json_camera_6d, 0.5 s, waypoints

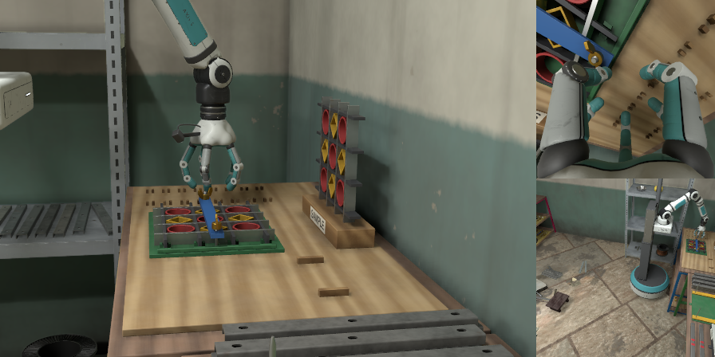R -127 9 1549, -1 98 21, 20 -20 96, 76, tips 0 -45 146, 44 -14 146, 28 38 146, -27 37 147, -44 -14 146. Base. Camera 414, 1 -98 -21
{"arm": {"position": [-0.127, 0.009, 1.549], "rotation": [-0.980, -0.055, 0.189, 0.196, -0.201, 0.960], "gripper": 0.076, "thumb": [0.000, -0.045, 0.146], "index": [0.044, -0.014, 0.146], "middle": [0.028, 0.038, 0.146], "ring": [-0.027, 0.037, 0.147], "little": [-0.044, -0.014, 0.146]}, "base": [0.000, 0.000, 0.000]}

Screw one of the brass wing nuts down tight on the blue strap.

{"arm": {"position": [-0.131, -0.016, 1.514], "rotation": [-0.981, -0.053, 0.188, 0.195, -0.203, 0.960], "gripper": 0.062, "thumb": [0.000, -0.039, 0.146], "index": [0.034, -0.011, 0.146], "middle": [0.021, 0.029, 0.146], "ring": [-0.023, 0.032, 0.147], "little": [-0.039, -0.013, 0.146]}, "base": [0.000, 0.000, 0.000]}
